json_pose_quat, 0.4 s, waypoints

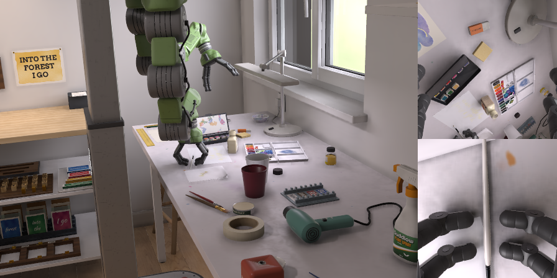R 200 113 -3, 0 0 -100, -95 31 0, 23, tips 18 -20 130, 18 19 130, -18 19 130, -18 -19 130. L 447 512 237, 30 -40 -87, 75 -47 48, 126, tips 18 74 147, 18 -74 147, -18 -74 147, -18 74 147. Base. Camera -217 -1787 649, 24 93 -27, 96 -26 -5
{"right": {"position": [0.200, 0.113, -0.003], "rotation": [0.001, 0.587, -0.810, -0.001], "gripper": 0.023, "thumb": [0.018, -0.020, 0.130], "index": [0.018, 0.019, 0.130], "middle": [-0.018, 0.019, 0.130], "ring": [-0.018, -0.019, 0.130]}, "left": {"position": [0.447, 0.512, 0.237], "rotation": [0.256, 0.855, 0.449, 0.042], "gripper": 0.126, "thumb": [0.018, 0.074, 0.147], "index": [0.018, -0.074, 0.147], "middle": [-0.018, -0.074, 0.147], "ring": [-0.018, 0.074, 0.147]}, "base": [0.000, 0.000, 0.000]}

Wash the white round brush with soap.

{"right": {"rotation": [0.000, 0.585, -0.811, 0.001], "gripper": 0.014, "thumb": [0.018, -0.015, 0.130], "index": [0.018, 0.014, 0.130], "middle": [-0.018, 0.014, 0.130], "ring": [-0.018, -0.015, 0.130]}, "left": {"position": [0.448, 0.512, 0.237], "rotation": [0.256, 0.857, 0.445, 0.041]}}
